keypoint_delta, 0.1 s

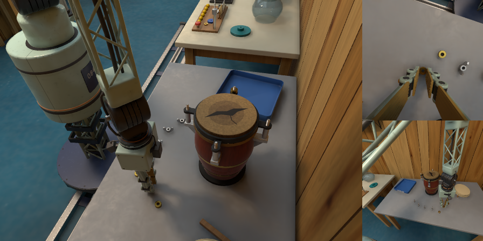R -153 757 453, 0 100 1, 14 -1 99, 19. Base. Camera 1470, -5 72 70, 100 7 0

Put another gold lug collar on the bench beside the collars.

R500508501501500506499500490 B500500500
